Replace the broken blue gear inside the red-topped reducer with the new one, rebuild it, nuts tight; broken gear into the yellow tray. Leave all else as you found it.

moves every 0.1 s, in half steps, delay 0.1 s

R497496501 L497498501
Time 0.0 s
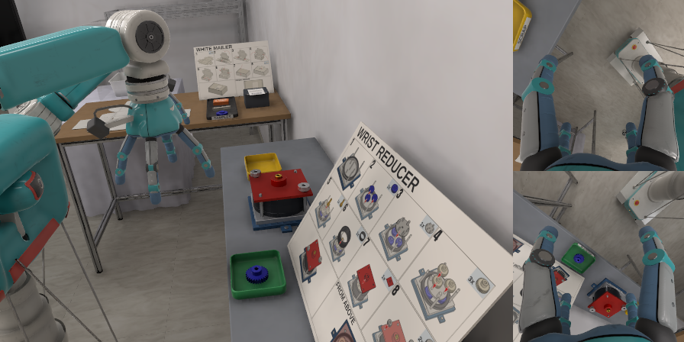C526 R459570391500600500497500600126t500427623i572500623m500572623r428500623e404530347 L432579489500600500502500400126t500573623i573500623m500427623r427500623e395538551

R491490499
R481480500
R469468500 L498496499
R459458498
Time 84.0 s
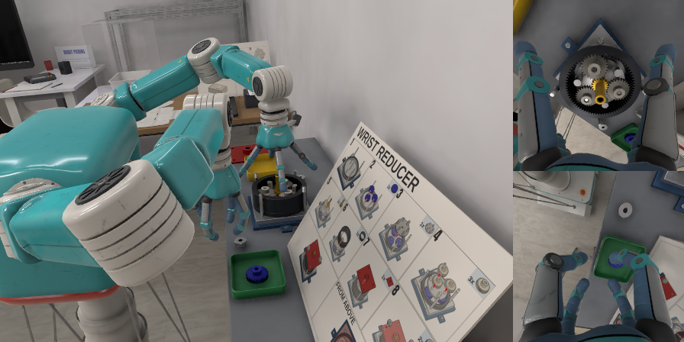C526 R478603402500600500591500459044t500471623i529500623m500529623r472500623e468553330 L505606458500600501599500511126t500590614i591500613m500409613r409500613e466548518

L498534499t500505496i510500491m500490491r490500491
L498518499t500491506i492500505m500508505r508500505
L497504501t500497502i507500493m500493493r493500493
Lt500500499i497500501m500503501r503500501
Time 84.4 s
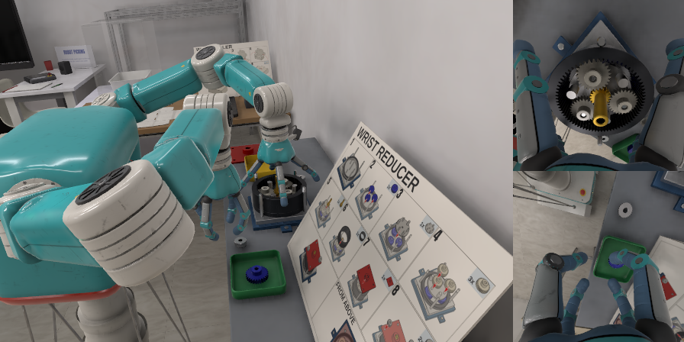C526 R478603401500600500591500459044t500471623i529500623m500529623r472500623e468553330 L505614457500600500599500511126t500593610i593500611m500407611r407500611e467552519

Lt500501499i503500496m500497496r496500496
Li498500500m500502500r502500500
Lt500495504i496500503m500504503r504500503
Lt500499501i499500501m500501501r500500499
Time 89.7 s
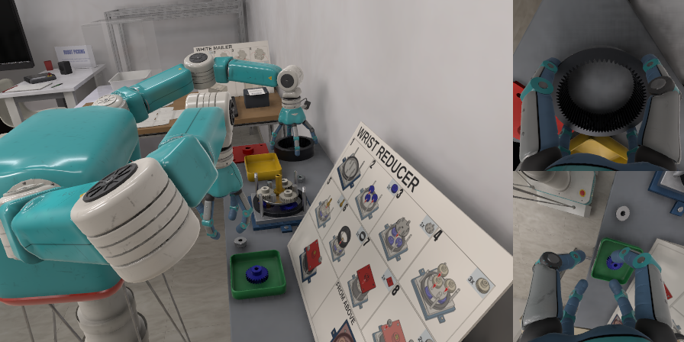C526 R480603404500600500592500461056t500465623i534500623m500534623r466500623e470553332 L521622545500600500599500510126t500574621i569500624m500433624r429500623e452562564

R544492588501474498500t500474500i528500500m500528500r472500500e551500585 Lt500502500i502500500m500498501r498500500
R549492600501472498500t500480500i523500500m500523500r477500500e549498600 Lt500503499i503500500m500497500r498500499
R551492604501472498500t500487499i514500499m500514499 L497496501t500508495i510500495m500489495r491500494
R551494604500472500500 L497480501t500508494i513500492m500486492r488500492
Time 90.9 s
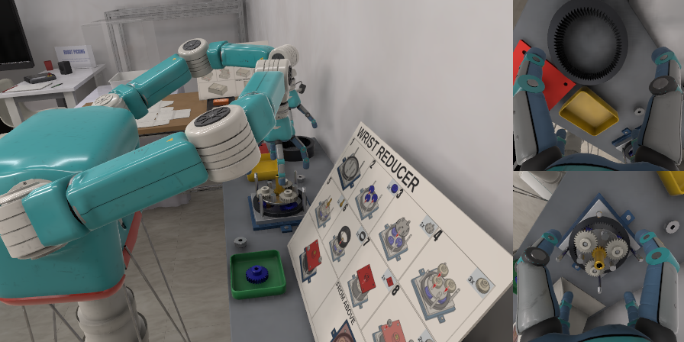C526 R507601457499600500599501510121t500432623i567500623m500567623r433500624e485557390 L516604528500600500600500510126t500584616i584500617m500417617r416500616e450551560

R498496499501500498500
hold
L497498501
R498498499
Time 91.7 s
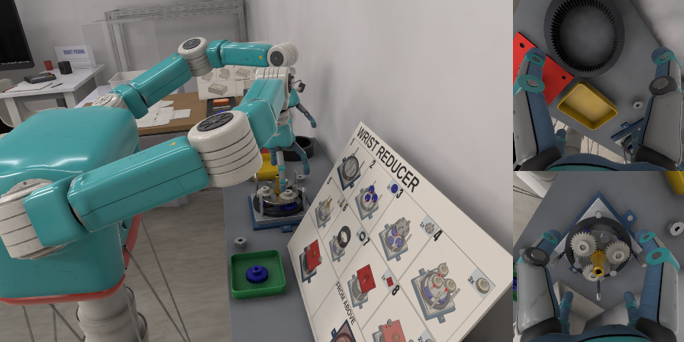C526 R507608457500600500599500511121t500432623i567500623m500567623r433500624e486561388 L515603527500600500600500509126t500584616i584500617m500417617r416500616e450551560

R498552499
R497546501
R497530501
hold
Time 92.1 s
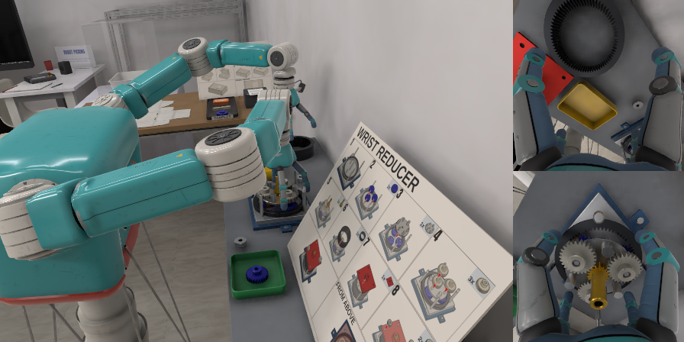C526 R507618457500600500599500511121t500432623i567500623m500567623r433500623e487565388 L515603527500600500600500509126t500584616i584500617m500417617r416500616e450551560

hold
hold
Rt500509501i493500500m500493500r506500500
Rt500514501i488500500m500488500r511500500
Rt500513500i488500500m500488500r511500500
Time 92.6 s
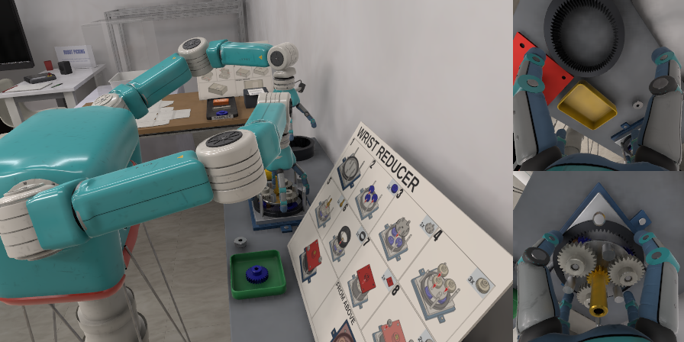C526 R507619457500600500599500511113t500437623i564500623m500564623r436500624e487566388 L515603527500600500600500509126t500584616i584500617m500417617r416500616e450551560

Ri488500500m500489500r510500500
Rt500494500i488500500m500488500r511500500
Rt500491500i495500500m500490500r511500500
Ri499500500m500501500r499500500
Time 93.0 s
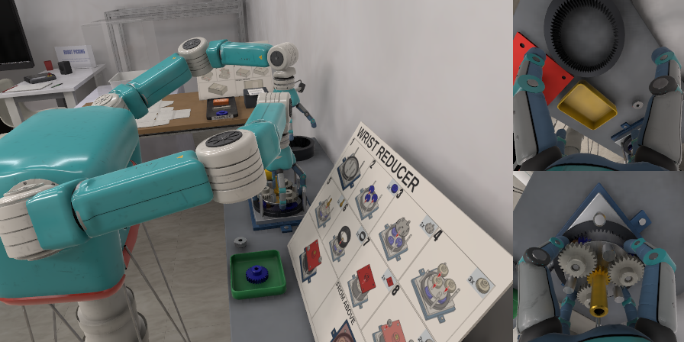C526 R507619457500600500599500511099t500439624i550500623m500551623r448500624e487566388 L515603527500600500600500509126t500584616i584500617m500417617r416500616e450551560

Rt500504500i494500500m500496500r504500500
Rt500510501i488500500m500490500r510500500
Rt500513501i484500499m500484499r515500499
hold
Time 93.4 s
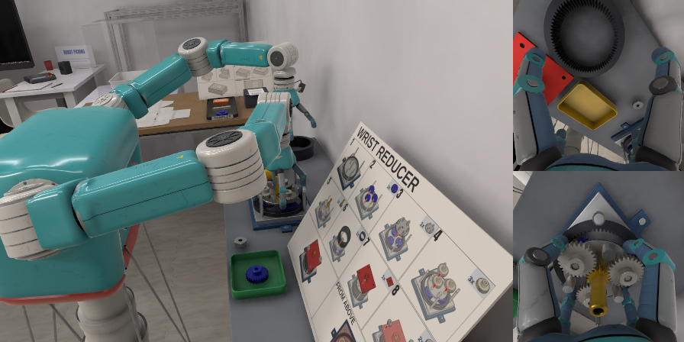C526 R507619457500600500599500511096t500442624i550500623m500551623r448500624e487566388 L515603527500600500600500509126t500584616i584500617m500417617r416500616e450551560

hold
hold
Ri485500499
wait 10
Ri485501499
Ri485501499
Ri485501499
Ri485501499
Ri485501499r514501500
Ri485501499r514501500
Ri485501499r514501500
Ri485501498r514501499
Ri485501498r514501499
Ri485501499r514501499
Ri485501499r514501499
Ri485501499r514501499
Ri485501499r514501499
Ri485501499r514501499
Ri485501499r514501499
Ri485501499r514501499
Ri485501499r514501499
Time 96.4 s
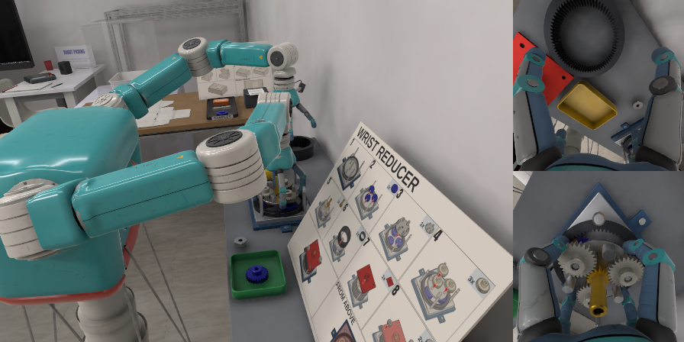C526 R507619457500600500599500511095t500443624i549500623m500551623r449500623e487566388 L515603527500600500600500509126t500584616i584500617m500417617r416500616e450551560

Ri485501499r514501499
Ri485501499r514501499
Ri485501499r514501499
Ri485501499r514501499
Ri485501499r514502499
Ri485502499r514502499
Ri485502499r514502499
Ri485502499r514502499
Ri485502499r514502499
R498492499i485502499r514502499
R498480499i485502499r514502499
R498468499i485502499r514502499
R498462499i485502499r514502499
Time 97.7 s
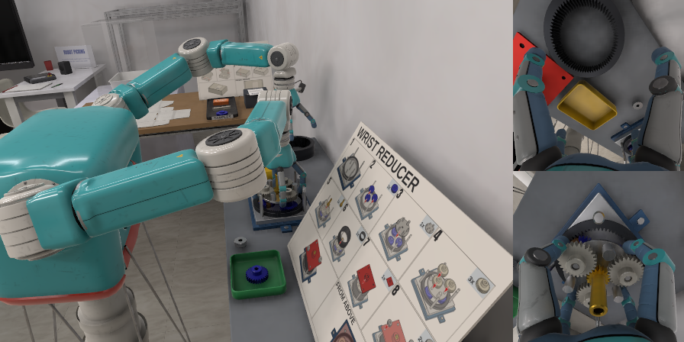C526 R507617457499600500599500511095t500443624i549500623m500551623r449500623e487565388 L515603527500600500600500509126t500584616i584500617m500417617r416500616e450551560

R498462499i485502499r514502499
R498462499i485502499r514502499
R498462499i485502499r514502499
R498464499i485502499r514502499
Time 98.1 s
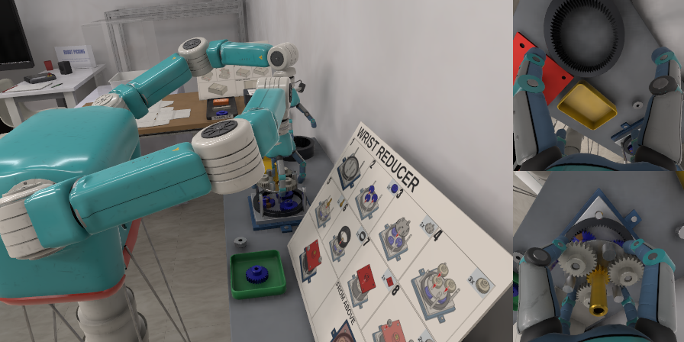C526 R507609457500600500599500511095t500443624i549500623m500551623r449500623e487562388 L515603527500600500600500509126t500584616i584500617m500417617r416500616e450551560

R498472499i485502499r514502499
R499484502i485502499r514502499
R499492502i485502499r514502499
Ri485502499r514502499
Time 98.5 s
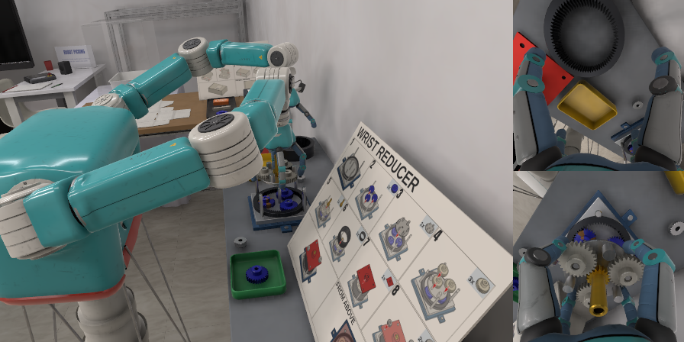C526 R507605457500600500599500511095t500443624i549500623m500551623r449500623e486559389 L515603527500600500600500509126t500584616i584500617m500417617r416500616e450551560

Ri485502499r514502499
Ri485502499r514502499
Ri485502499r514502499
Ri485502499r514502500
Ri485502499r514502500
Ri485502499r514502499
Ri485502499r514502499
Ri485502499r514502499
Ri485502499r514502499
Ri485502499r514502499
Ri485502499r514503499
Ri485503499r514503499
R497486498i485503499r514503499 Lt500493505i492500505m500506504r506500504
R496466495i485503499r514503499 Lt500488507i487500507m500511507r511500507
R495452481i485503499r514503499e493470484 Lt500488506i487500506m500512506r511500506
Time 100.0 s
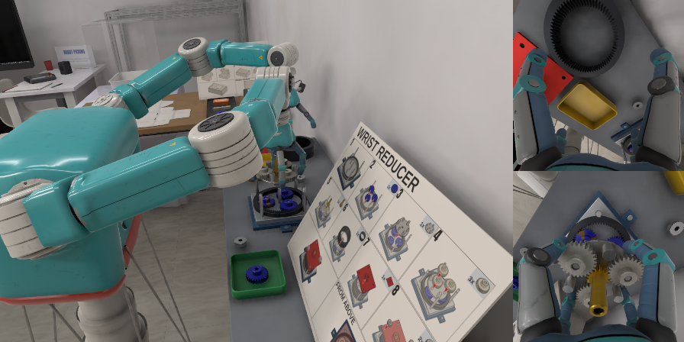C526 R507603457500600500599500511095t500443624i549500623m500551623r449500623e486558388 L515603527500600500600500509126t500579620i578500620m500421620r420500619e450551560

R493454451i485503499r514503499 Lt500489503i488500503m500513504r512500504
R489468423i485503499r514503499 Lt500493501i489500501m500512501r512500502
R485486402i485503499r514503499 Li488500500m500512500r512500501
R483496393i485503499m500485499r514503499 Lt500498500i488500500m500511500r512500500
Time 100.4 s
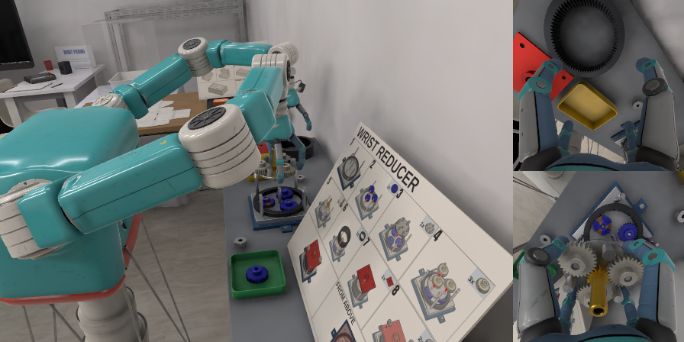C526 R505597445500600500599500511095t500443624i549500623m500551623r449500623e485554379 L515603527500600500600500509119t500568623i565500623m500435623r434500623e450551560

R483498391i485503499r514503499 Lt500497500i489500500m500511500r511500500
R484500392t500507500i485503499r514503499 Lt500491500i488500500m500512500r511500500
R484506392i485503499r514503499 Lt500490500i490500500m500511500r511500500
R484512392i485503499r514503499e460504400 Lt500489500i495500500m500505500r504500500
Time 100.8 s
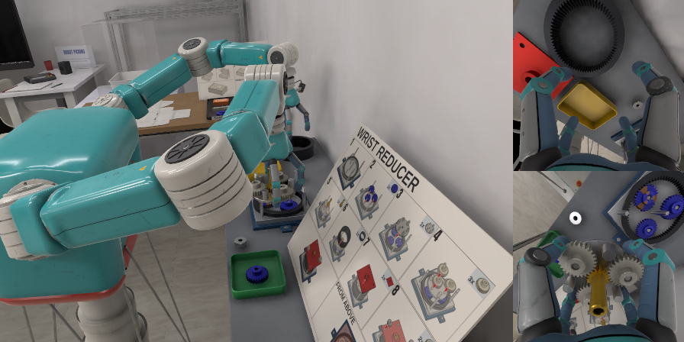C526 R502598418500600500599500511095t500443623i549500623m500551623r449500623e481556350 L515603527500600500600500509096t500559623i550500623m500450623r448500623e450551560

R485520395t500507501i485503499r514503499 Lt500491500i497500500m500504500r504500500
R484524396i485503499r514503499 Lt500491500i498500500r503500500
R485528395i485503499r514503499 Lt500501500i495500500m500505500r505500500
R487528396i485503499r514503500 Lt500489500i478500497m500522497r522500497
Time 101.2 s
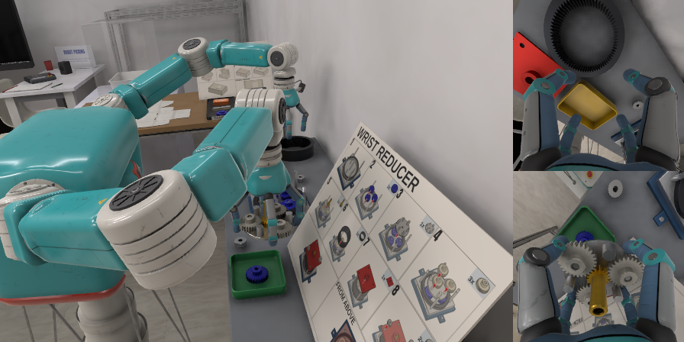C526 R499603398500600500599500511095t500442623i549500623m500550623r449500623e473558334 L515603527500600500600500509083t500550623i547500623m500453623r452500623e450551560

R486528397i485503499r514503499 Lt500497500i500500499m500500499r501500500
R484528396i485503499r514503499 Lt500496499i505500500m500495500
R484530396i485503499r514503499
R487534407i485503499r514503499
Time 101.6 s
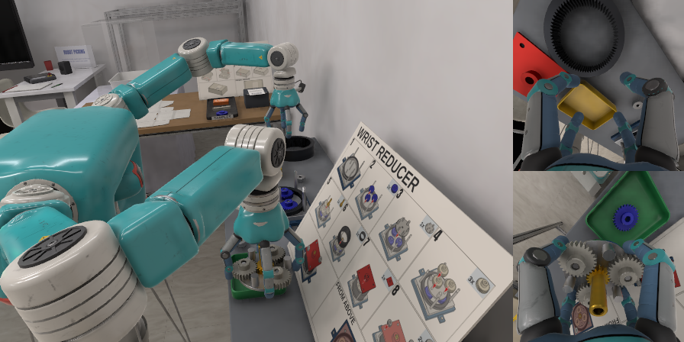C526 R497611375500600500599500511095t500442624i549500623m500550623r449500623e459561317 L515603527500600500600500509075t500546623i543500623m500457623r457500623e450551560

R490546433i485503499r514503499e447500468 Li502500500m500498500
R493552458i485503499r514503499
R497542482i485503499r514503499
R498526496i485503499r514503499
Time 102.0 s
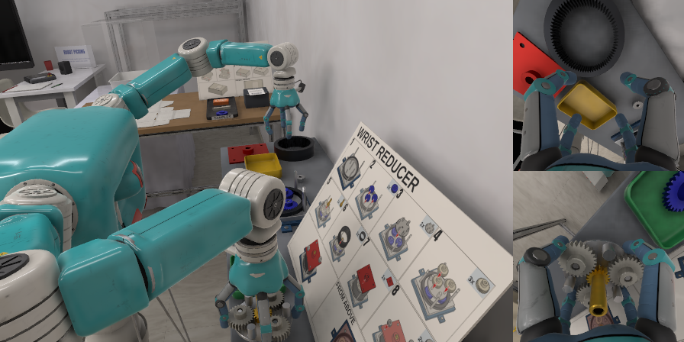C526 R495622362499600500599501511095t500442624i549500623m500550623r449500623e447562309 L515603527500600500600500509078t500546623i546500623m500454623r454500623e450551560

R499510502501500498500i485503499r514503499
Ri485503499r514503499
Ri485503499r514503499
R497494501i485503499r514503500
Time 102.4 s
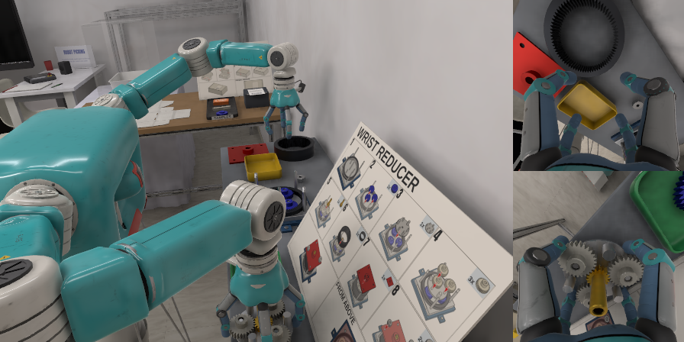C526 R495624362500600501599500511095t500442624i549500623m500550623r449500623e447563309 L515603527500600500600500509078t500546623i546500623m500454623r454500623e450551560

Ri485503499r514503500
Ri485503499r514503499
Ri485503499r514503499
Ri485503499r514503499
Ri485503499r514503499
Ri485503499r514503499
Ri485503499r514503499
Ri485503499r514503499
Ri485503499r514503499
Rt500504501i492502500m500492500r508502500 L495498490500502500500t500492500i492500500m500508500r507500500
Rt500501500i499500500m500499500r501500500 L489498468500510500500t500488500i488500500m500512500r512500500
Rt500499500i501500500m500501500r499500500 L483496440501520498500t500488500i488500500m500512500r512500500
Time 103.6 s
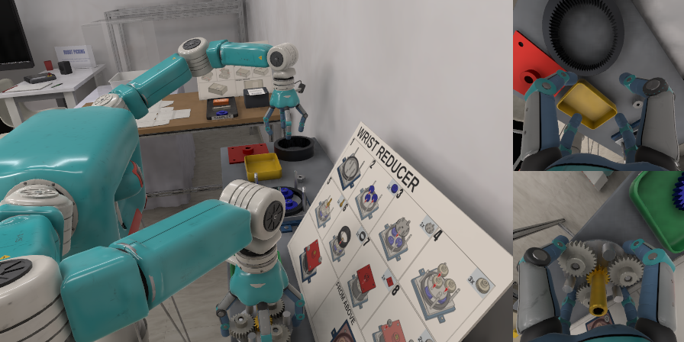C526 R495624362500600501599500511095t500442624i550500623m500551623r449500623e447563309 L515603525499600500600501508072t500542623i543500623m500457623r457500623e451551560

Rt500497500i502500500m500503500r497500500 L478496414501528498500t500488500i488500500m500512500r512500500
Rt500496500i503500500m500503500r496500500 L472496396498532499500t500489500i488500500m500512500r513500500
Rt500494500i510500500m500508500r493500500 L469498390497534501500r509500500
R498488499t500491499i516500500m500514500r487500500 L469498387500536500500t500492498i487500496m500513496r513500496
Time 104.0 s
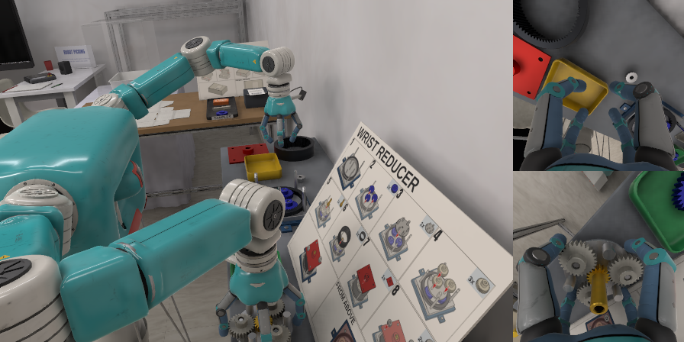C526 R495624362500600501599500511102t500438624i552500623m500554623r445500623e447563309 L510603506500600500599500487043t500527623i529500623m500471623r471500624e454550555

R498468499t500495500i513500500 L470498388500536500500t500498500i498500500m500502500r503500499
R498446499t500498500 L470498388500536500500t500495498i492500497m500509497r509500497e528494435
R497434501 L470498388500536500500t500484493i478500489m500523489r523500488e524490430
R497428501500504500500 L469498390500534500500t500499500i497500500m500503500r502500500
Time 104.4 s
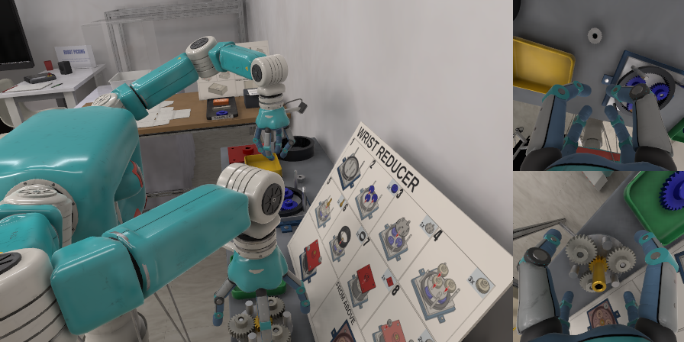C526 R495616362500600501599500511121t500432623i566500623m500567623r433500624e446561309 L504603482500600501592500460028t500521621i520500621m500480621r481500621e460549542

R498424499500512500500 L470498392498534499500t500491496i487500494m500513494r513500494
R498432499500530500500 L473500406497530501500t500509505i513500507m500487507r486500507
R497456498499562502500 L481502432500522500500i511500505m500489505
R495484497499574502500 L487502459500512500500
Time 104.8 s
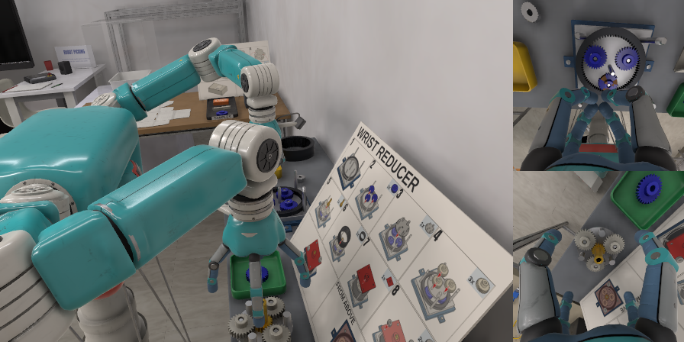C526 R495602362500600501600500494121t500432623i567500623m500567623r433500624e445557310 L498604460500600500580500440016t500517621i513500620m500487620r487500620e465548526

R497506498500558500500 L494500482
R497514498500534500500 L498498496t500501500
R498508499500514500500
hold
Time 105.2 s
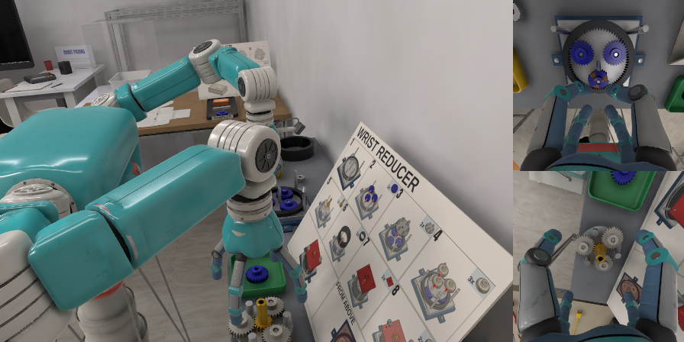C526 R494603361500600500591500458121t500432623i567500623m500567623r433500624e445557310 L497605456500600500578500437031t500522623i522500623m500478623r478500623e466549522

hold
L497516501500502500500
L497534501
L498544499
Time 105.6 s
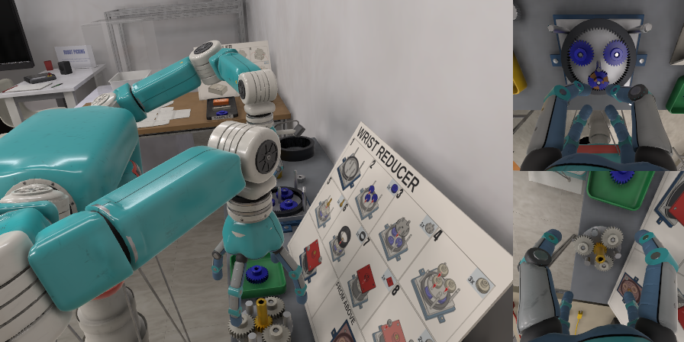C526 R495603361500600500590500457121t500432623i567500623m500567623r433500624e445557310 L497608457500600500577500437031t500522623i522500623m500478623r478500623e467551522

L498544499
L497542501
L497538501
L498522499
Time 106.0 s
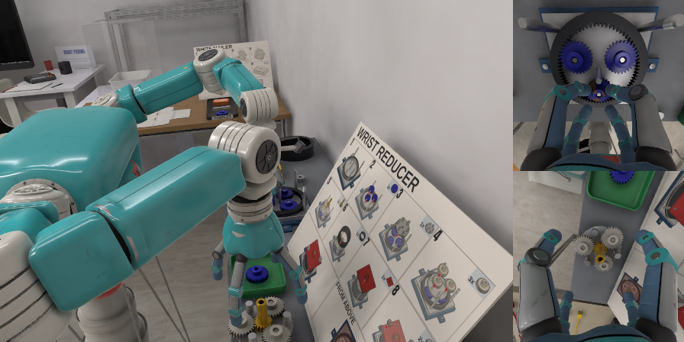C526 R495603361500600500591500458121t500432623i567500623m500567623r433500624e445557310 L497617457500600500577500437031t500522623i522500623m500478623r478500623e468554522

hold
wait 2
Lt500495500i495500500m500505500r505500500
hold
Lt500495500i495500500m500506500r505500500
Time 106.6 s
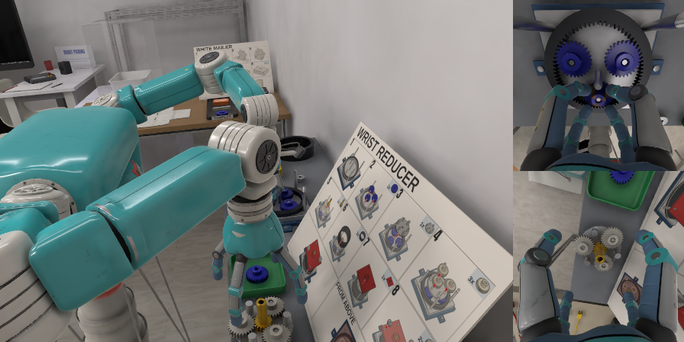C526 R495603361500600500591500458121t500432623i567500623m500567623r433500624e445557310 L497619456500600500577500437030t500522623i522500623m500478623r478500623e468556522

Lt500495500i494500500m500506500r506500500
Lt500499500i497500499m500503499r503500499
Lt500495498i492500497m500508497r508500497
Lt500492496i488500494m500512494r511500494
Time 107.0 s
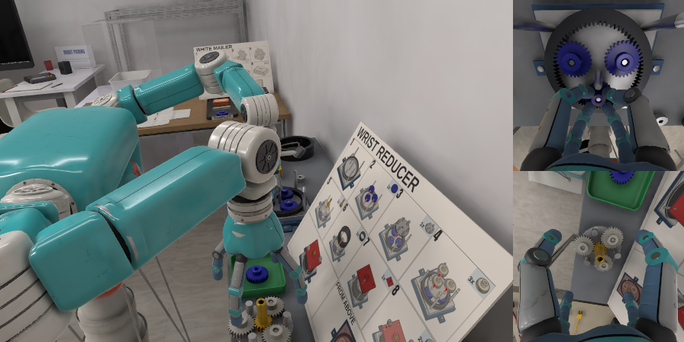C526 R495603361500600500591500458121t500432623i567500623m500567623r433500624e445557310 L497619456500600500577500437018t500516623i516500624m500484624r484500623e468556522

hold
L497488501t500494497i492500496m500508496r508500496
L497470501t500495498i493500497m500506497r505500498
L498454499
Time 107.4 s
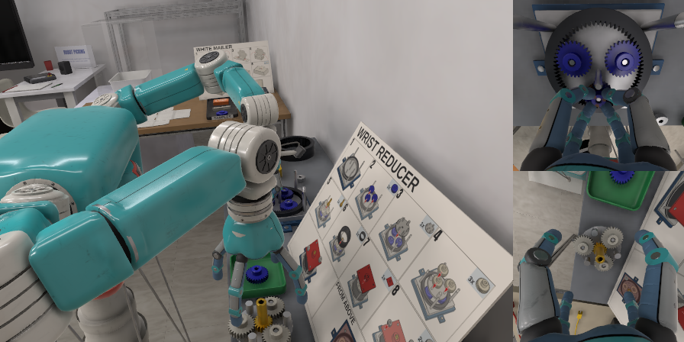C526 R495603361500600500591500458121t500432623i567500623m500567623r433500624e445557310 L497618457500600500577500437016t500515623i515500623m500486623r486500622e468556522

L499446502
L498440515
L499430539
L499440567
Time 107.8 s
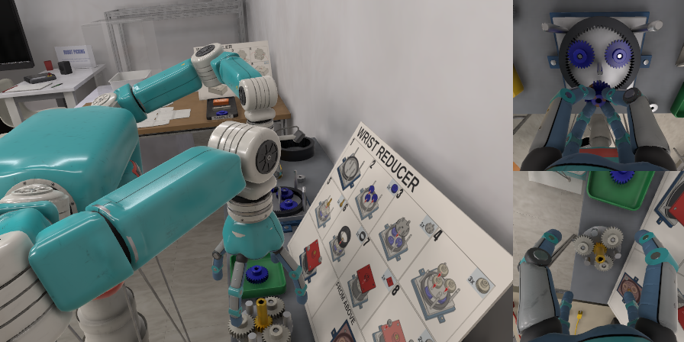C526 R495603361500600500591500458121t500432623i567500623m500567623r433500624e445557310 L497608458500600500577500437016t500515623i515500623m500486623r486500622e466551524

L496468594
L495500607
L496520610e467508592
L497530608
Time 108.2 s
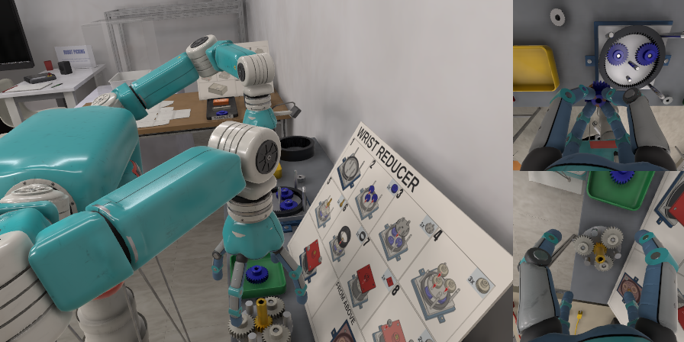C526 R495603361500600500591500458121t500432623i567500623m500567623r433500624e445557310 L497601476500600500577500437016t500515623i515500623m500486623r486500622e461548540

L497532608
L495532607
L496532606
L496528591
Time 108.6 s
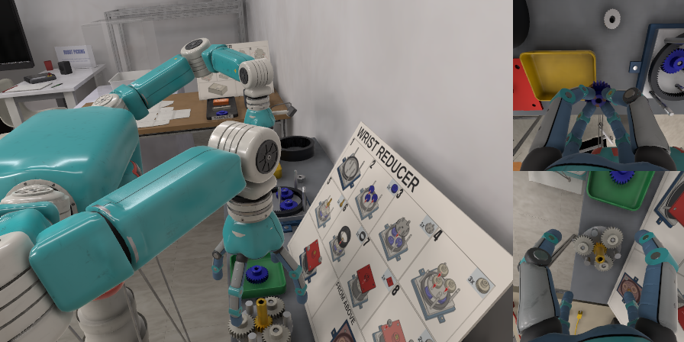C526 R495603362500600500591500458121t500432623i567500623m500567623r433500624e445558310 L496609503500600500577500437016t500515623i515500623m500486623r486500622e450553562

L496520568
L496512540
hold
hold
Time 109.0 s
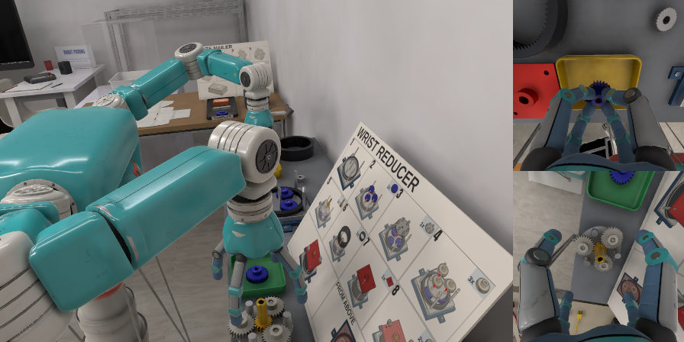C526 R494603362500600500591500458121t500432623i567500623m500567623r433500624e445558310 L496613515500600500577500436016t500515623i515500623m500486623r486500622e445555568

L500496500
hold
L498506499
L498520499
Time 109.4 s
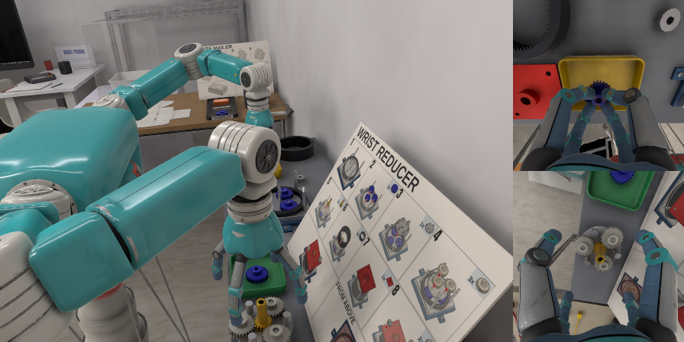C526 R494603361500600500591500458121t500432623i567500623m500567623r433500624e445558310 L496614515500600500577500437016t500515623i515500623m500486623r486500622e445556568

L498532499e504510500
L498536499t500495497i493501497m500506497r505501498e504510500
L497532501i493501497r505501498
L497524501i493501497r505501498
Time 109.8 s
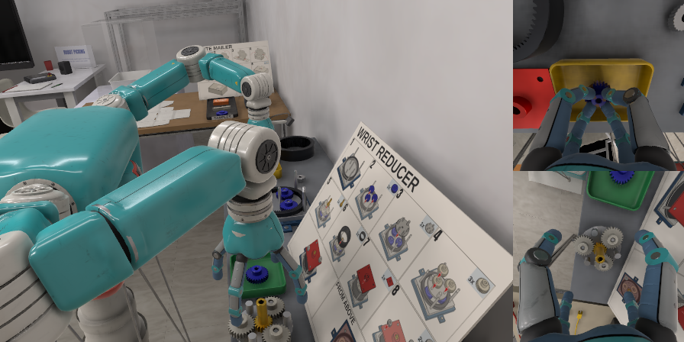C526 R495603361500600500591500458121t500432623i567500623m500567623r433500624e445557310 L496621515500600500577500437016t500515623i515500623m500486623r485500623e446557568

L498512499i493501496r505501497
L498502499i493501497r505501498
Li493501497r505501498
Li494501497r506501497
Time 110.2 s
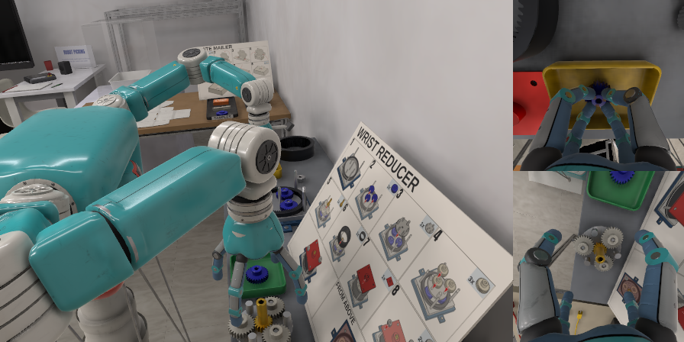C526 R495603361500600500591500458121t500432623i567500623m500567623r433500624e445557310 L496624515500600500577500437016t500515622i515500622m500486623r485500622e447559568

Li494501497r506501497
R497498505500502500500t500509500i492500500m500492500r507500500 Lt500497499i497501499m500503499r503501499
R497500517500504500500t500512500i489500500m500489500r511500500 Lt500501500i499500500m500500501r500500501
R497502524500504500500t500511500i489500500m500489500r511500500 Lt500502500i501500500m500498500r498500500
